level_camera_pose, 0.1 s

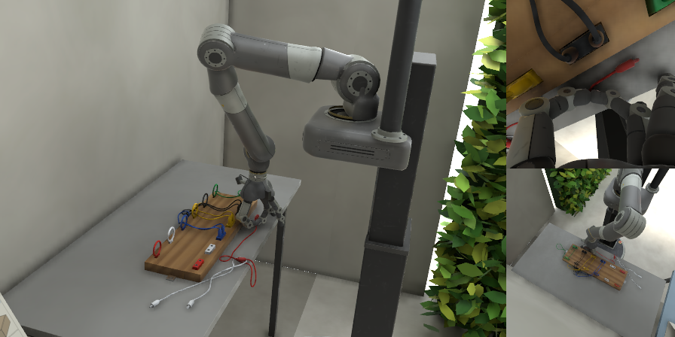R 54 842 1610, 1 100 1, 77 -1 63, 0, tips 0 -11 158, 30 112 167, 0 7 160, -30 95 176. Base. Camera 851, 2 37 93, 100 -6 0
R513710652501600501577499563000t500500500i500500500m500500500r500500500 B500500500

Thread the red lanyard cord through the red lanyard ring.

R514706652500600500577500564000t500524481i500493504m500463467
